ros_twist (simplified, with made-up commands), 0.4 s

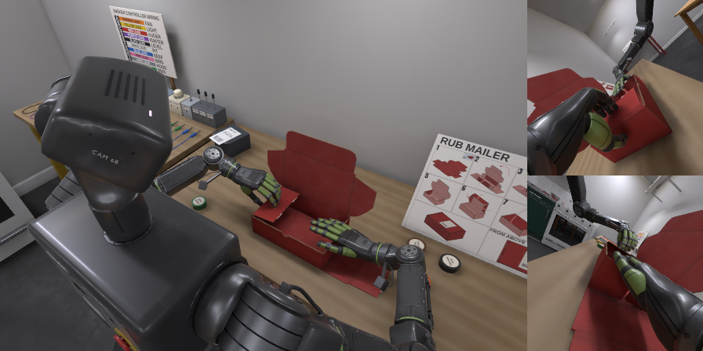R 452 -132 8, -7 55 -83, 11 83 54, 31, tips 60 103 73, 27 144 97, 4 154 102, -18 145 97, -40 123 84. L 466 107 82, 17 -52 -84, 1 85 -53, 49, tips 15 -15 124, 21 -81 126, 4 -79 126, -13 -78 121, -28 -80 109. Base. Camera -102 -349 797, 60 49 -64, 59 -80 -6

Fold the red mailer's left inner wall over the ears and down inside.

right_twist: {linear: {x: 0.000, y: 0.000, z: 0.000}, angular: {x: 0.00, y: 0.00, z: 0.00}}
right_gripper: {position: 0.035}
right_thumb: {thumb_x: -0.010, thumb_y: 0.002, thumb_z: 0.004}
right_index: {index_x: 0.000, index_y: 0.000, index_z: 0.000}
right_middle: {middle_x: 0.000, middle_y: 0.000, middle_z: 0.000}
right_ring: {ring_x: 0.000, ring_y: 0.000, ring_z: 0.000}
right_little: {little_x: 0.000, little_y: -0.006, little_z: 0.006}
left_twist: {linear: {x: -0.001, y: -0.001, z: -0.035}, angular: {x: 0.13, y: -0.01, z: 0.00}}
left_gripper: {position: 0.039}
left_thumb: {thumb_x: 0.000, thumb_y: -0.011, thumb_z: 0.000}
left_index: {index_x: 0.000, index_y: 0.007, index_z: 0.001}
left_middle: {middle_x: 0.000, middle_y: 0.013, middle_z: 0.000}
left_ring: {ring_x: 0.000, ring_y: 0.013, ring_z: 0.000}
left_little: {little_x: 0.000, little_y: 0.015, little_z: 0.000}
cmd_vel: {linear: {x: 0.000, y: 0.000}, angular: {z: 0.000}}
